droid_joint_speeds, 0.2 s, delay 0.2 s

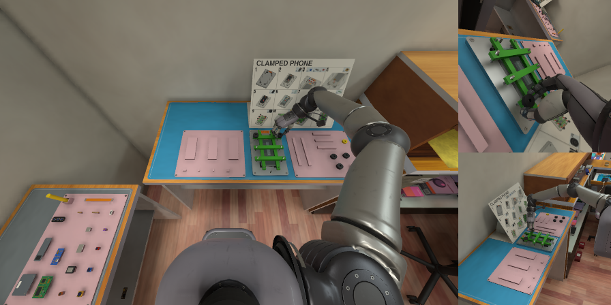R joints 98 39 51 52 -25 -78 -111, 544 -228 56, 0 0 -100, -25 97 0, 25, tips 12 18 104, 20 56 106, 5 55 105, -8 33 55. Torso joints 831. Base. Head 0 59. Camera 121 0 603, 51 0 -86, 0 -100 0

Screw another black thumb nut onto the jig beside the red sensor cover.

[-0.03, -0.03, 0.01, -0.08, 0.02, -0.06, -0.03, 0.96, 0.002, 0.033, -0.013, -0.001, -0.017, -0.006, 0.000, -0.016, -0.010, 0.000, 0.000, -0.005, 0.000, 0.000, 0.000, 0.00, 0.00, 0.00]
